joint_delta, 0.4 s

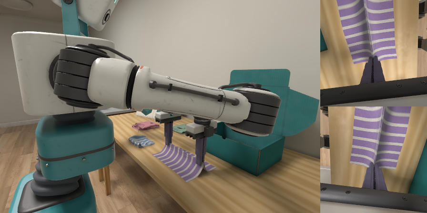R joints 76 32 -87 96 -102 86 -28, 465 -129 51, 0 0 -100, 100 3 0, 3. L joints 65 25 -73 94 -112 97 -24, 460 89 54, 0 -1 -100, -100 -3 0, 3. Torso joints 374. Base. Camera 3 -558 405, 52 83 -20, 85 -53 0

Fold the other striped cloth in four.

R554476532443551555461497 L568481520450551542474497 B500500500
